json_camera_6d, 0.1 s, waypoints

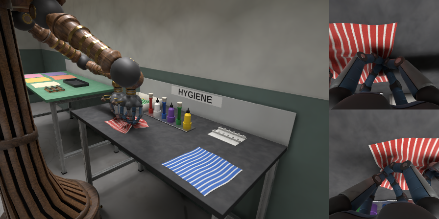R -202 78 1230, -3 94 33, 11 -33 94, 0, tips 0 8 175, 14 -1 169, 0 21 173, -13 3 175. L -305 52 1370, -2 94 34, -100 -4 6, 0, tips 0 2 174, 15 -2 171, 4 -16 168, -7 -7 180. Base. Camera 529, 2 -94 -33
{"right": {"position": [-0.202, 0.078, 1.230], "rotation": [-0.994, -0.064, 0.091, 0.107, -0.329, 0.938], "gripper": 0.000, "thumb": [0.000, 0.008, 0.175], "index": [0.014, -0.001, 0.169], "middle": [0.000, 0.021, 0.173], "ring": [-0.013, 0.003, 0.175]}, "left": {"position": [-0.305, 0.052, 1.370], "rotation": [-0.069, 0.335, -0.940, -0.997, -0.044, 0.058], "gripper": 0.000, "thumb": [0.000, 0.002, 0.174], "index": [0.015, -0.002, 0.171], "middle": [0.004, -0.016, 0.168], "ring": [-0.007, -0.007, 0.180]}, "base": [0.000, 0.000, 0.000]}

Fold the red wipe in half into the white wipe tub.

{"right": {"position": [-0.201, 0.078, 1.230], "rotation": [-0.993, -0.066, 0.096, 0.112, -0.328, 0.938], "gripper": 0.000, "thumb": [0.000, 0.031, 0.157], "index": [-0.003, 0.000, 0.157], "middle": [0.000, -0.008, 0.153], "ring": [0.022, 0.000, 0.148]}, "left": {"position": [-0.305, 0.056, 1.371], "rotation": [-0.075, 0.329, -0.941, -0.997, -0.048, 0.062], "gripper": 0.000, "thumb": [0.000, -0.021, 0.157], "index": [-0.007, 0.000, 0.155], "middle": [0.000, 0.001, 0.158], "ring": [0.043, 0.000, 0.143]}, "base": [0.000, 0.000, 0.001]}
